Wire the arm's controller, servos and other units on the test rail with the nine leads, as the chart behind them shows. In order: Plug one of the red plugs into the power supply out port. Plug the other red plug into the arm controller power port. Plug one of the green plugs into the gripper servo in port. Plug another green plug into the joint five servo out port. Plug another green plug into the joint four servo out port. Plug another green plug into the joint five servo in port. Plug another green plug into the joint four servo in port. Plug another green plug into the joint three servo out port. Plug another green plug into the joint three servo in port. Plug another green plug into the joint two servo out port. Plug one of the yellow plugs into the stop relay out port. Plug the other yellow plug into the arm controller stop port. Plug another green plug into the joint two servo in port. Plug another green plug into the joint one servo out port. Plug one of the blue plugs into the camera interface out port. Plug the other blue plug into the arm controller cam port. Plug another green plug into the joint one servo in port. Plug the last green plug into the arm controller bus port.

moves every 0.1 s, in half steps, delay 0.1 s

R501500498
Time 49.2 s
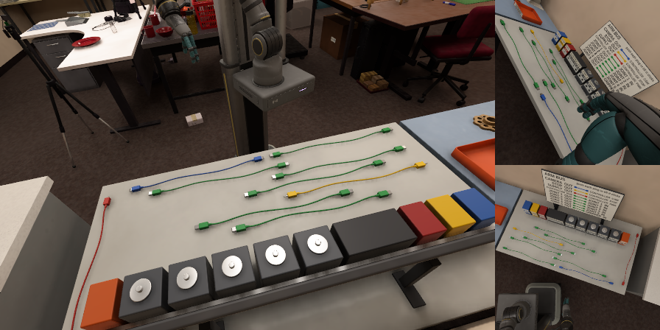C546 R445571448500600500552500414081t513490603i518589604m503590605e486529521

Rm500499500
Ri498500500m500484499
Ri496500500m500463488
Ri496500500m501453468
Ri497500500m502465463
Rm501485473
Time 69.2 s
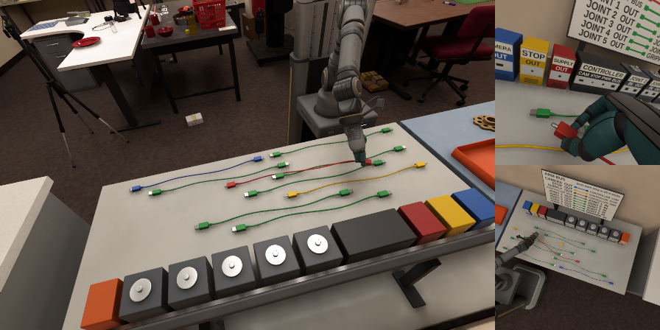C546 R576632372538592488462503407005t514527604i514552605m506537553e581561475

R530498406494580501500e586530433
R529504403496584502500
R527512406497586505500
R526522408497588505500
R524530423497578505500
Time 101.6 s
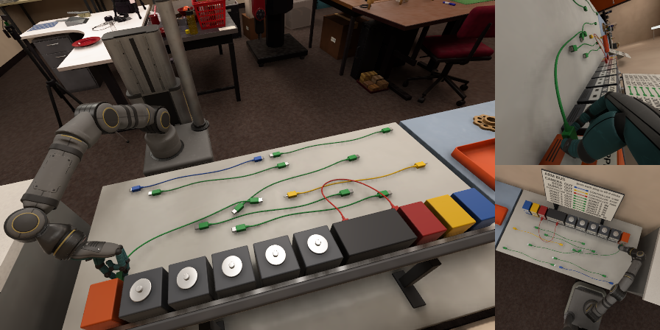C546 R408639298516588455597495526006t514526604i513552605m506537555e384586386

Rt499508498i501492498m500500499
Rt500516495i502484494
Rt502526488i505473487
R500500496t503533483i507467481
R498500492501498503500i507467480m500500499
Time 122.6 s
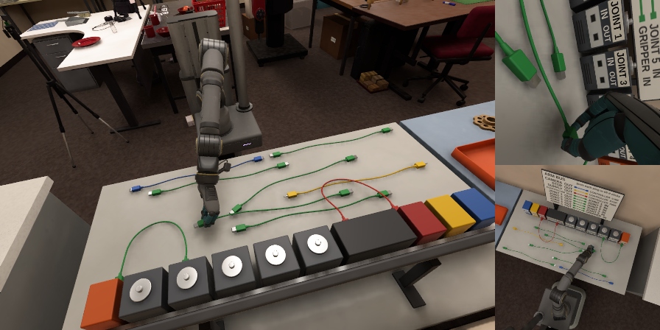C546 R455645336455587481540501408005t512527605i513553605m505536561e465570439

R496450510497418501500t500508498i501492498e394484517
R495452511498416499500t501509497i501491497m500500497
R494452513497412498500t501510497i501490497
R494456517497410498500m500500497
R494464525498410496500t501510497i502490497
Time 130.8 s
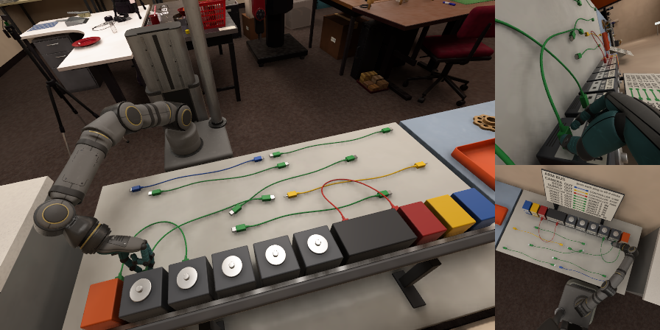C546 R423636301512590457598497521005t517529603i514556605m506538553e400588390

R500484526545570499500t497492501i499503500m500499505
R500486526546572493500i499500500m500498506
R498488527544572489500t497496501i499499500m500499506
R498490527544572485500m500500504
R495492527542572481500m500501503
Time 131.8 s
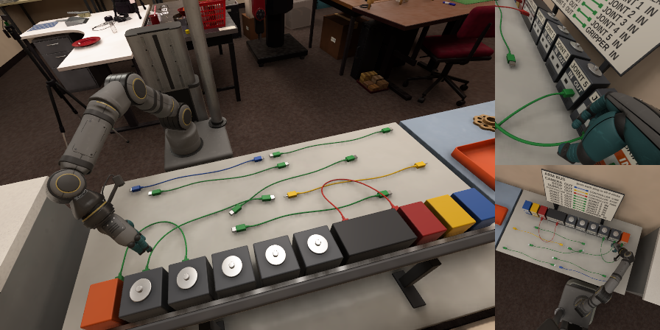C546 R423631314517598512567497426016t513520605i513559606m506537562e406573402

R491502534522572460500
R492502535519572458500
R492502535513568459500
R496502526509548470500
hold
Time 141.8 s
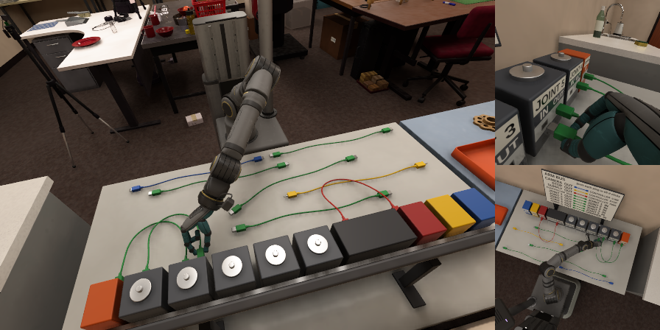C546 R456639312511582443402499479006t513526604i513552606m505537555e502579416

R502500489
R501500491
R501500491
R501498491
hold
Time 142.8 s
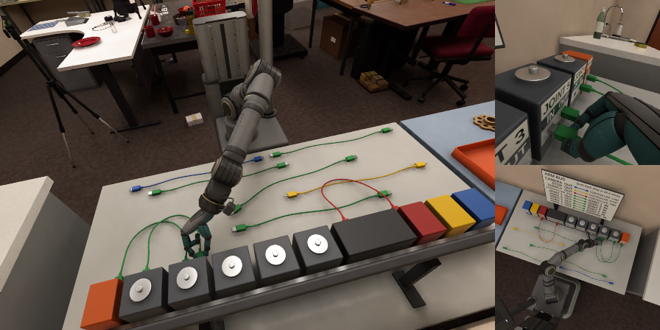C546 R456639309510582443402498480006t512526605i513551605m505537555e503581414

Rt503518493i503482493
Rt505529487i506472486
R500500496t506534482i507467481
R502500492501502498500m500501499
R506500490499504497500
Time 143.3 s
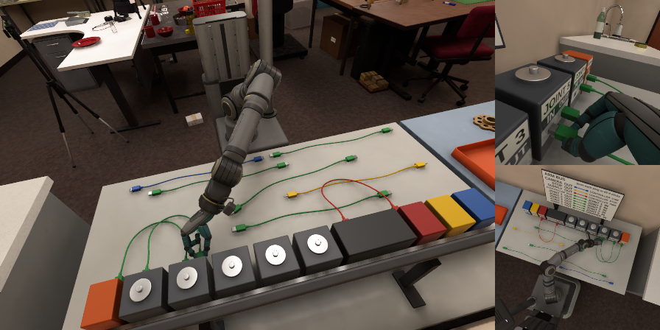C546 R456639309510582443402498480004t513528604i513550605m505537554e503581414

R508502486499506497500i507467480
R509502485499506497500m500500499
R509502485501506498500
R510500483
R511502481500504500500
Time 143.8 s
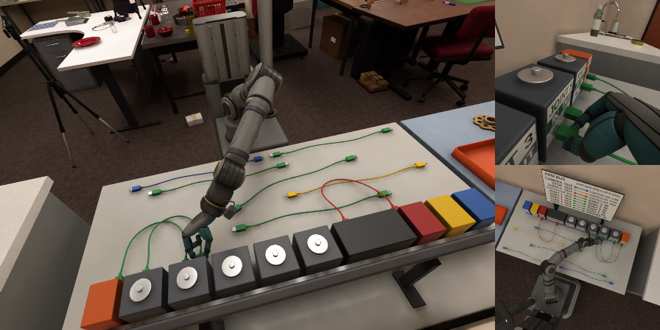C546 R457639308509582443401500484003t511528604i513551605m505538553e503583412

R511502478
R512502477
hold
R510502483
Rt507532483
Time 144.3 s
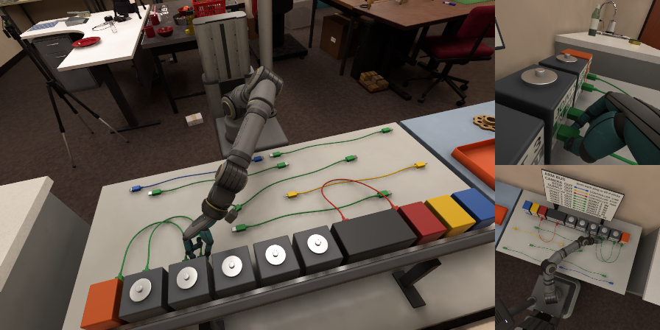C546 R458639306508582443401500486003t510529603i513551605m505538553e504585411

hold
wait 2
R503500495t506525489i505473487
R498498503t502509497i502490497
R495486516503492499500t500499500i500501500
R496472526508486502500t500499500
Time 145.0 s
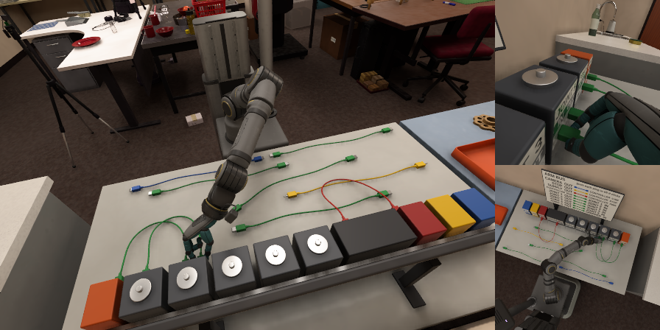C546 R458639306508582443401500486004t509529603i513552606m505538553e504584411

R501462533520470505500t500498500i500501500
R509464536531452510500t500498500i500501500
R520472533538440514500t501494500i500505499m500500502
R528478531541436518500t502493501i500504500m500497504
R533482530539434521500t503495501i500503500m500500504
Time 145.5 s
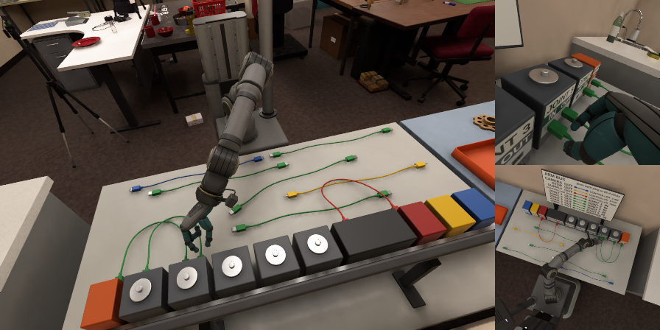C546 R459633313515590459407499463009t509525603i513556606m505538553e496575417

R536488529538434526500t502497501m500500505
R541492530534434528500m500500505
R543494529532434532500t501499500m500500504
R543498529529436534500m500500503
R546498528525436539500
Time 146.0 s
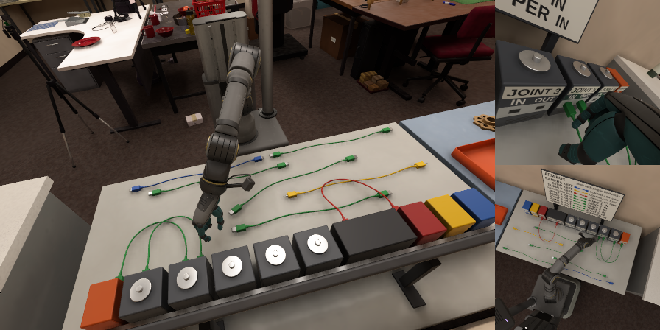C546 R467631320509599491435499424015t512520604i513559606m505536560e490570422

R546502528522436541500
R548504529519434542500
R547510531513434543500
R547514531511436544500
R542520531505436545500
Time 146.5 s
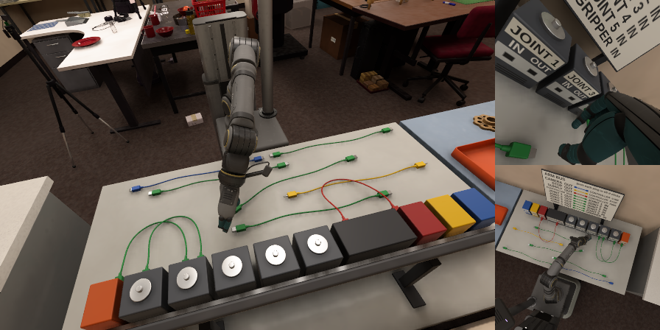C546 R475632327479598504478499403016t512520604i513559606m505536562e490567427

R537528527502438543500
R527538521498450534500
R518544513498466522500
R510534506498482511500
R503518502500492504500
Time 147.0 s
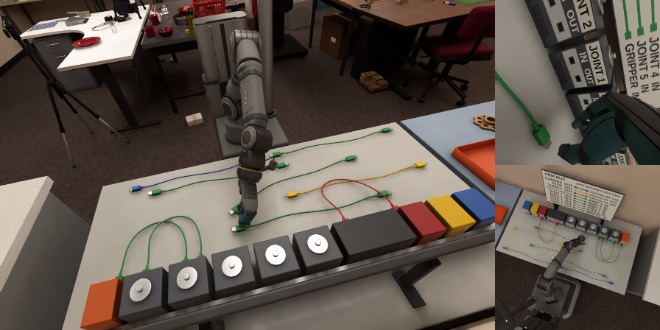C546 R482638332453588491518499402016t512520604i513559606m505536562e491564433

hold
hold
hold
R498522499500502500500
R498542499
R500554500501504503500
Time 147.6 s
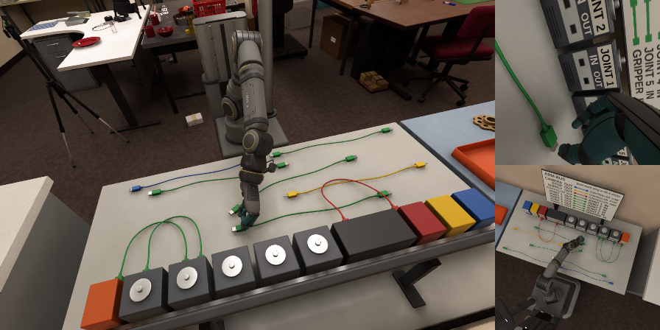C546 R482641332452587489522499402016t512520604i513559606m505536562e492565433

R501548498
R501532498
hold
hold
hold
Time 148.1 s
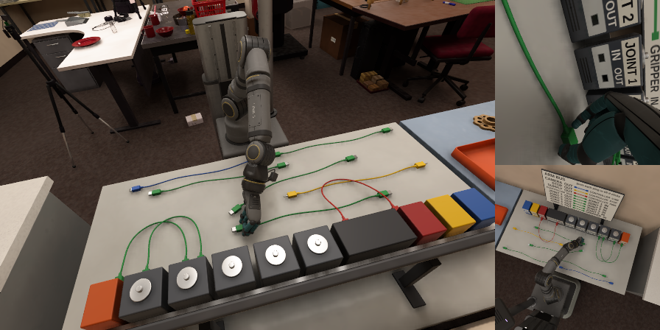C546 R482649332450586490520500402016t512520604i513559606m505536562e497568429

Rt500503500i500496500
R500502500t500505500i500494500
Ri500494500
Rt500504500i500493500
Rt500504500i501493499
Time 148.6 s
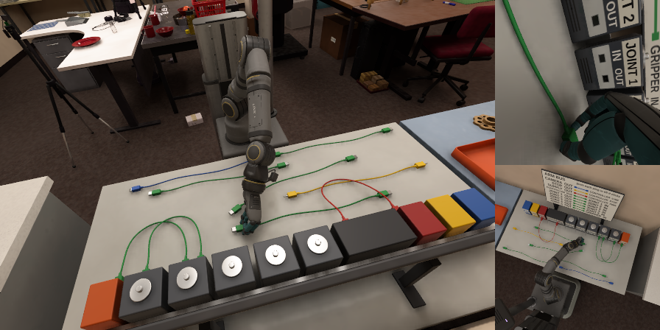C546 R483649332451586489520499402009t512524604i513555606m505536562e497568429

R497498501500498500500t500504500i501492499
R497482501500492500500t500501500i501495499
R497464501501482498500t501505499i501492498m500500499
R498452503501464498500t501508497i501491497m500500497
R498450503501450498500t501506498i501495498
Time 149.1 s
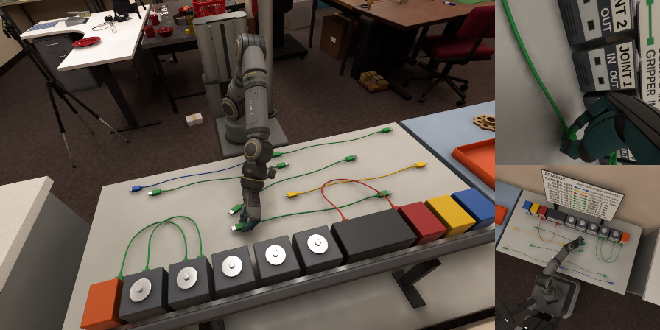C546 R483646332452587487526500403006t513524605i513550606m505537561e495566431

R498452503500442500500m500500497
R497452501500442500500t501507498i501494498m500500497
R498454499499442502500t501508498i501493498
R503454495500440500500i501492498m500500497
R509456489498432499500t500509498i501490497
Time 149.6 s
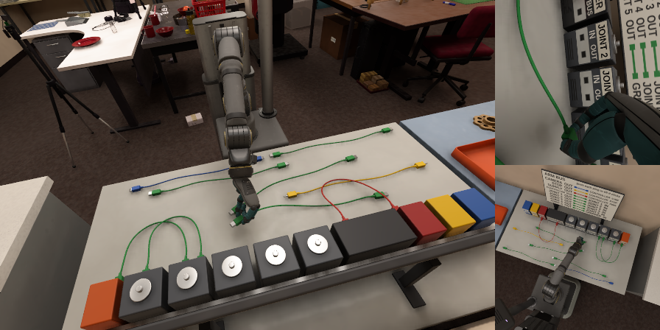C546 R482637332460586470562501421006t513525604i513550606m505537557e479562436

R514460485498436499500t501511497i502489496m500500498
R510472487497456498500m500500498
hold
R502496497t501510497i501491497m500501498
Rt500506499i500495499
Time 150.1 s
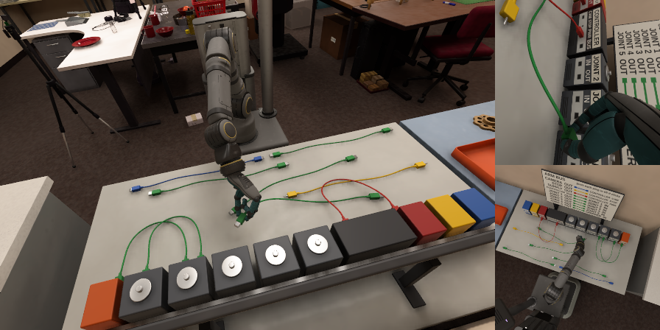C546 R485631330472586457584500445006t513525604i514550605m505537554e472562436

R500500500501500498500t500505499i500496499m500500501
R500500500
Rm500500502
Rm500500502
B500494500
B500482500
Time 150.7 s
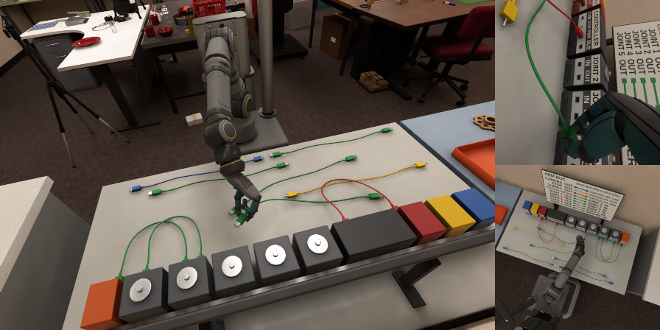C546 R485631330473586457584499445006t513525604i513551606m505537555e472562435

B500467500
B499455499
B499446499
B499439499
B500436500
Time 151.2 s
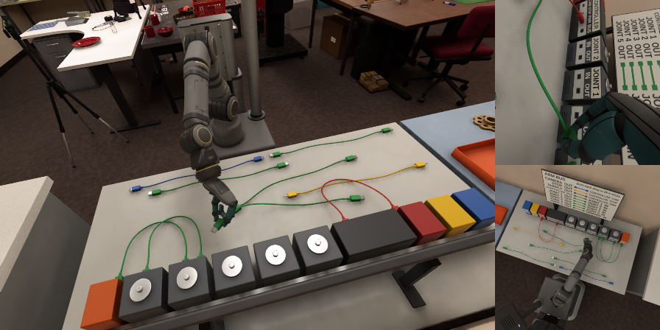C546 R467631326473586458584500445006t513525604i513551606m505537556e454562432

B500437500
B499441499
B499448499
B500458500
B500471500
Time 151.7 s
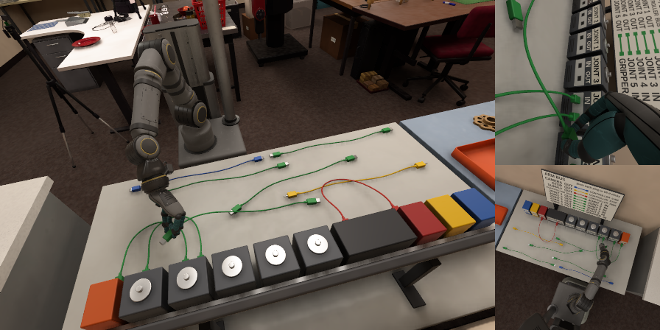C546 R436631320473586458584499445006t513525604i513551606m505537556e424562425

B500485500
hold
hold
hold
hold
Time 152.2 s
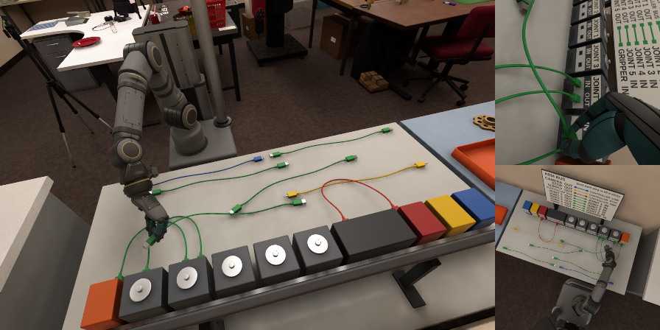C546 R428631318473586458584499445006t513525604i513551606m505537556e416562424

R505502489500476500500
R511506478500450500500
R512514470500430500500
R508522467500424500500i501494498
R504528470498422499500t501507498i501493498
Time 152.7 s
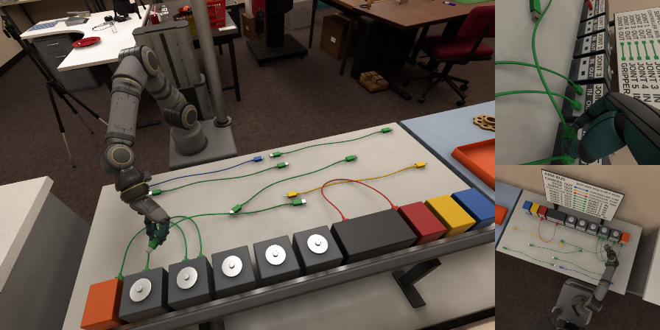C546 R430631316480586454591500459006t513525604i513551606m505537556e412565418

R502530471498424499500t501508498i502492498m500500499
R502530471498434499500t501509497i502491497m500500498
R502530473500448500500t501510497i502490497
R503522476500468500500t501511497i501489496m500501498
R502512482
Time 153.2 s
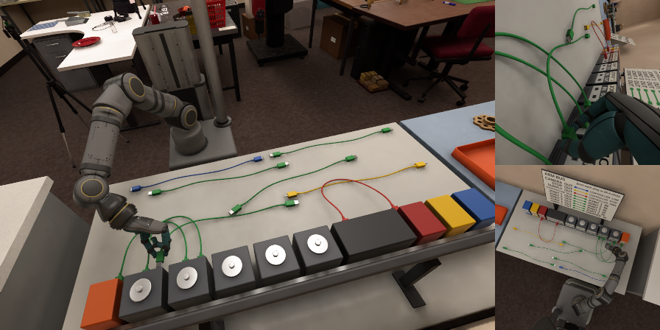C546 R432638309508586450599500515006t513526604i514551606m505537554e403577402

Rt501509498i501491497
Rt500506498i500494498
Rt500505499i500495499m500499501
Rm500499502
Rt500505499
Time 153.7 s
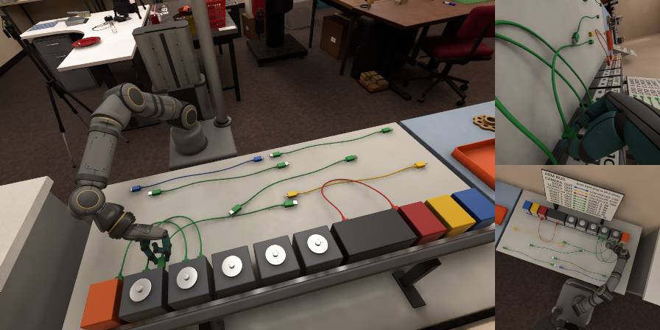C546 R432639307511586450598500522006t513525604i513551606m505538553e402581398

Ri501494498m500500502
R502498497502498497500
R502498492504494493500
R505498489505492491500
R502498489
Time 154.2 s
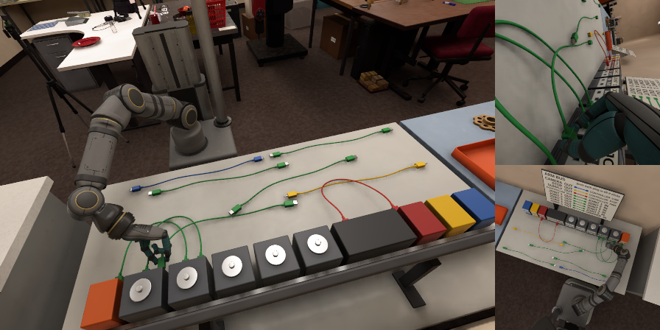C546 R433639307513586451597498523006t513525604i513551606m506537556e402582397

R504498490
R502498492
R504500490
R501500491
R501500491
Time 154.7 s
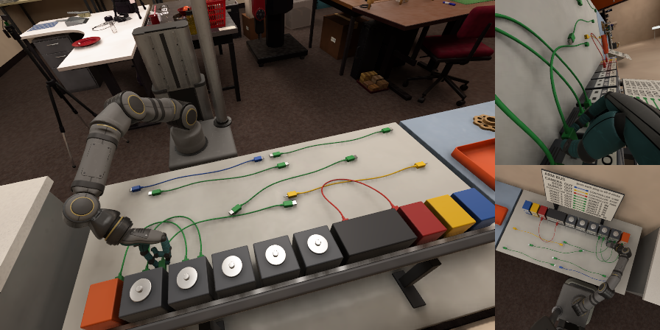C546 R433639304516587453597495525006t513525604i513551606m506537556e402585394

hold
hold
Rt499506498
Rt499507498i501493498m500500499
Rt499508498i501491498
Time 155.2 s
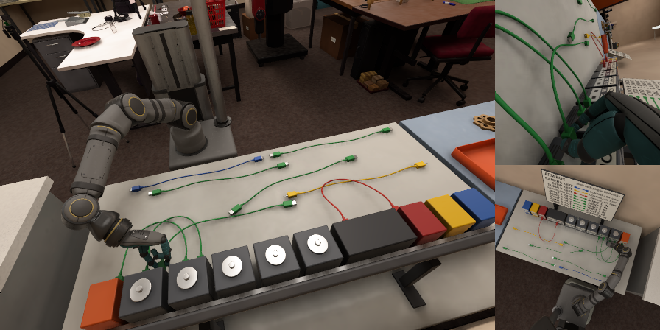C546 R434639304516587453597496525006t514525604i513551606m506537556e403586393

Rt500512496i502487496
Rt501523491i504477490
Rt503533483i507467480
R499500494499498502500t503534482i507466479m500500499
R499500490498496503500t503534482i507466479m500500498
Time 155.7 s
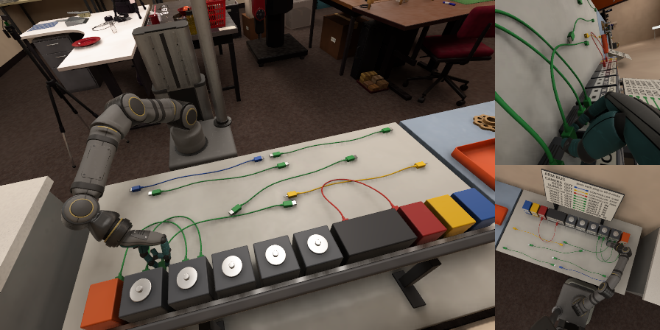C546 R434639304516587453597496525004t514527604i514550606m506537555e403586393

R498502487498494503500
R498502485498494503500
R496502483500492504500
R495500481499492502500
R496502479499492502500
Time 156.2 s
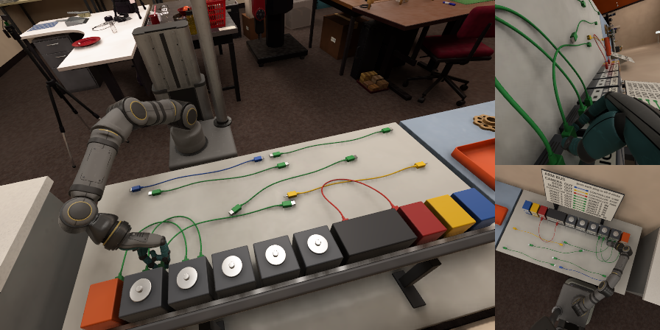C546 R433639302516587453596498529004t514528604i513550606m506537553e403589391

R495504478
R496504476i507465478
R497502477
R501502479498506499500
R503502483498510499500
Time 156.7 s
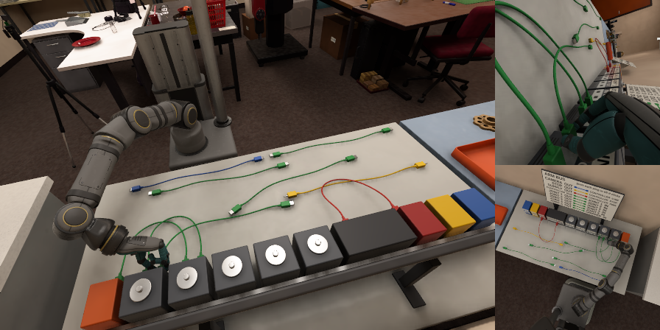C546 R433639300518587454594498534003t516529603i514552606m506537553e405594388

R502502485497510501500t500530483
R501502487497508501500
hold
hold
hold
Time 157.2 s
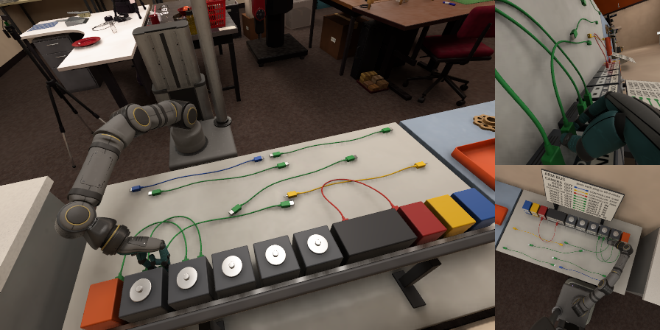C546 R434639300516587453595498530002t518530603i514552606m506537553e405593389

R499500494t499523489i505470485
R498496503500504500500t499508497i501489497
R495484516503508502500t500499500i500501500
R492472525511516502500t500499500i500501500
R486464534521534504500t501499500i500501500
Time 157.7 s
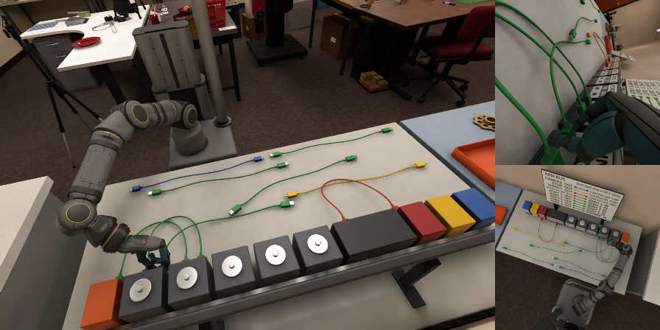C546 R433638301514587454596499527005t518528603i513554607m506537553e404590390

R480468537533552504500t500498500i500501500
R476476535543564503500t499494500i500505499m500500502
R473482533548570499500t497493501m500500505
R470486533548570494500t496494501i499503499
R466490533546570490500t496497501m500500505
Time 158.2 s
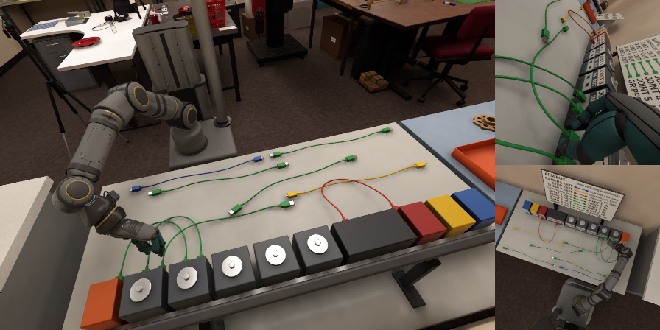C546 R428632309499597476599498487013t516522604i513558606m506537556e406580398

R464492532544570485500m500500505
R462494531543570479500m500499503
R460496532541570476500m500500502
R459500533538570472500
R457500532535570470500
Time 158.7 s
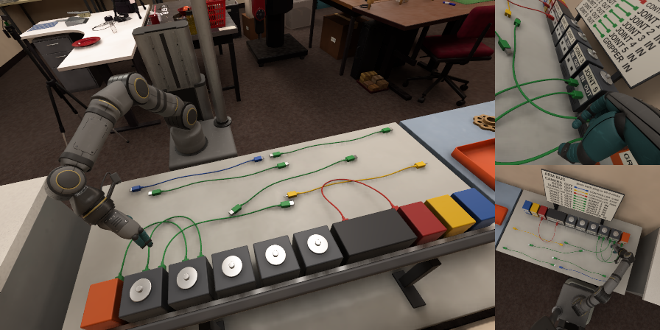C546 R421631317507600507580498439015t513520604i513559605m506537561e407575403

R456502534531570465500
R456502534527570460500
R456502537523570458500
R455502538519570458500
R459502536516566458500
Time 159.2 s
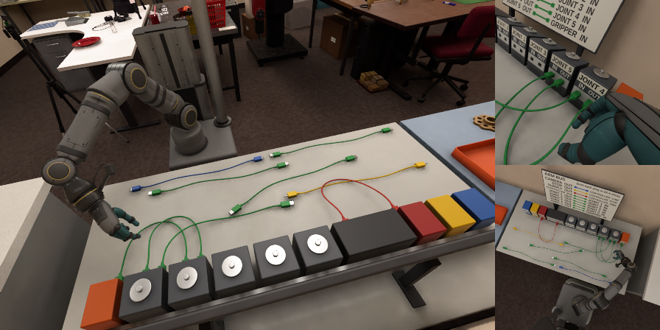C546 R413631324540590515539498408015t513520604i513559605m506537562e405570411

R470502526509548470500
hold
hold
hold
R500500500500500500500
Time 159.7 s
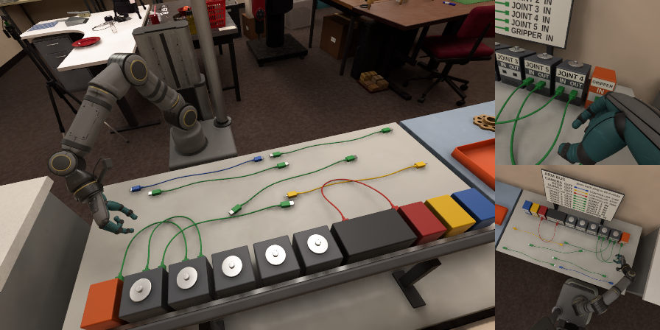C546 R409631328557582507513499401015t513520604i513559605m506537562e405567418

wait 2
B500502500
B500509500
B500519500
B500529500
B500538499
B500547499
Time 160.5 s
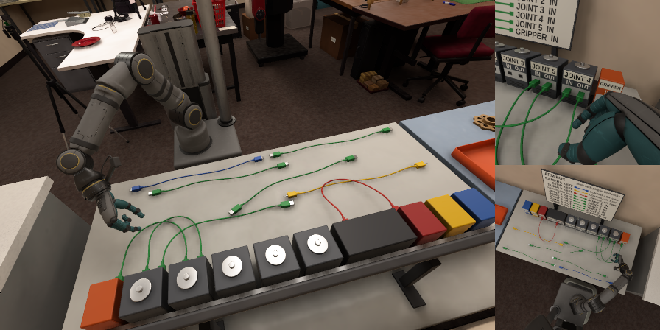C546 R415631330557582507513499401015t513520604i513559605m506537562e412567419

B500555499
B500561499
B500566499
B500569499
B500571499
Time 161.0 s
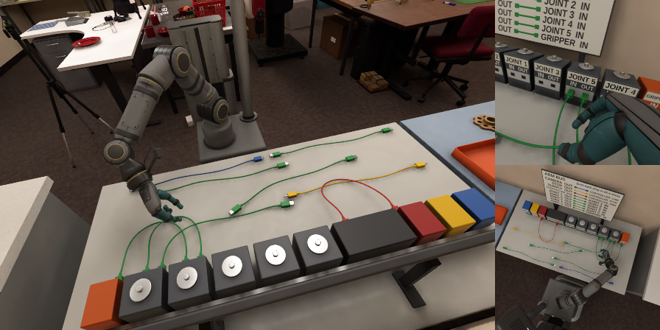C546 R443631336557582507513499401015t513520604i513559605m506537562e440567425

B500571499
B500570499
B500568499
B500563499
B500557499
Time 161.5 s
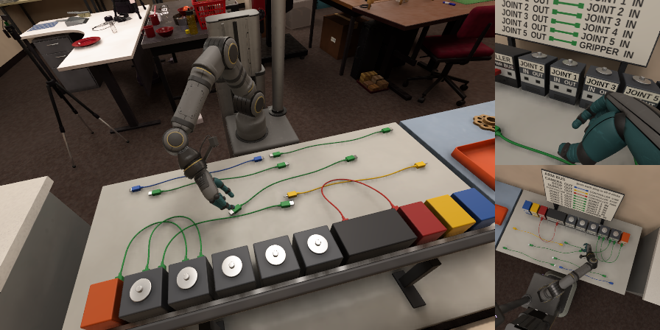C546 R479631343557582506512499401015t513520604i513559605m506537562e476567433

B500550499
B500543499
B500534500
B500524500
R497500498 B500513500
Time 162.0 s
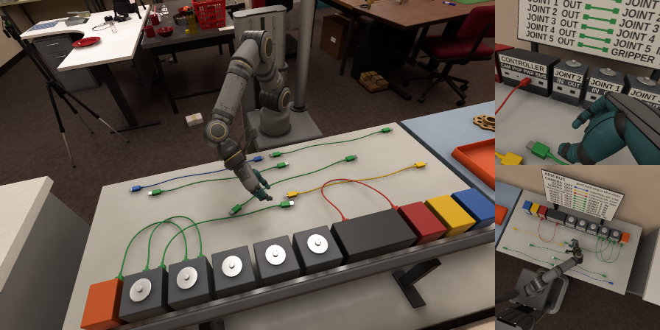C546 R503631348557582506512499401015t513520604i513559605m506537562e500567438

hold
hold
hold
hold
R509524501
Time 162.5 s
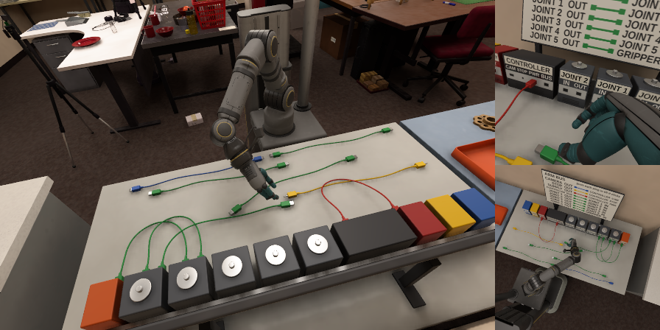C546 R506631349557582506512499401015t513520604i513559605m506537562e503567438

R516552500
R523576500
R525582501502498501500
R525572501
R521558501
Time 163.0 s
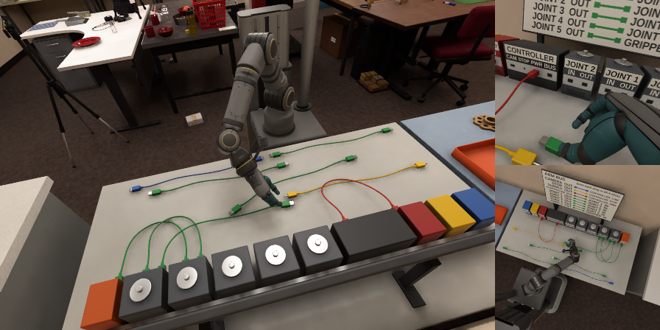C546 R509640349557582506512499401015t513520604i513559605m506537562e502568436

R513536501
hold
hold
hold
hold
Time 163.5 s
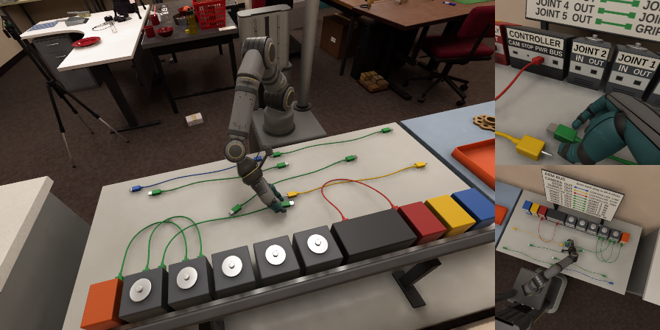C546 R512649349557582507513500401015t513520604i513559605m506537562e501570433

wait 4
Rt499505500i500495500
R500502500
Rt500505500i500495500
Rt500504500i500495500
Rt500504500i501495500
R501498498t500505500i501494500
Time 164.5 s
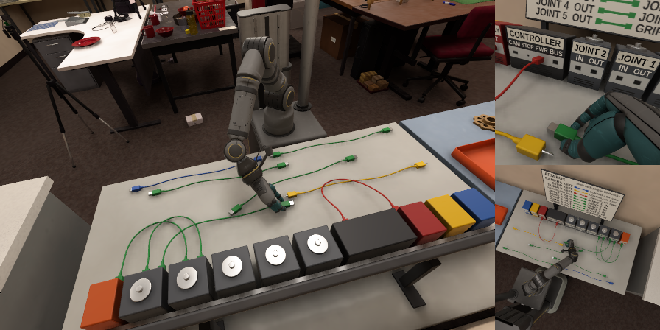C546 R512649350557582507513500401007t513525605i513553606m506537562e501570434

R500480500500508500500t500504499i501496499
R498456499500518500500t500508497i501492497m500500498
R486428496500538500500m500500497
R471412487500556500500t500505498i500496498
R444416473498568499500m500500497
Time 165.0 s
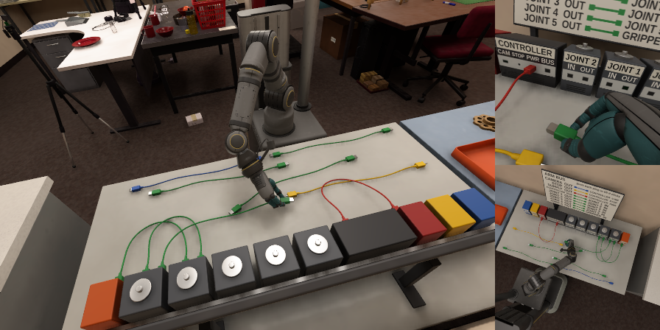C546 R511642349557582500500500400005t513526604i513551605m506537560e504567438

R422432459498572499500i501495499
R403458448498574499500t501507498i501493498m500500497
R395478442500574500500i501492498
R392490439500574500500t501509498i501491497m500500497
R390498438500574500500t501510497i502490497
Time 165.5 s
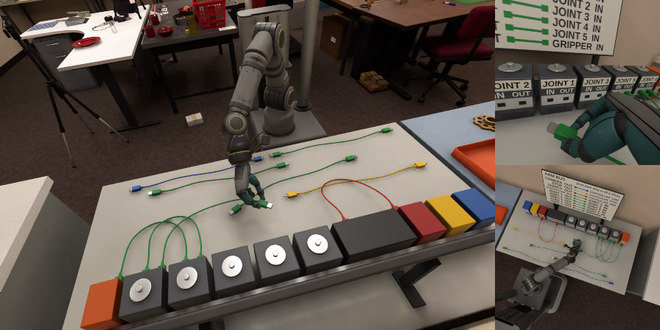C546 R493631339550582471449500414005t513526604i513552605m506537556e509563443

R395504434500576500500m500500498
R402514430500576500500m500501498
R425528428499576502500
R448538431501572503500
R476540440500562504500
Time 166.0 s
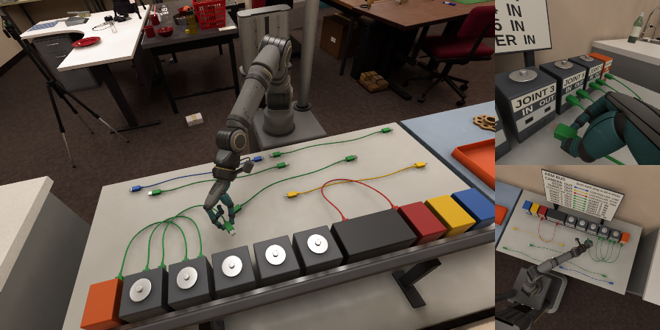C546 R472634324529581450412502452005t513527604i514552605m506538553e513569430

R496534453499550506500
R504522467500532504500
R506512478
R503504488499506502500t501508498i501491497
Rt501504499i500495498
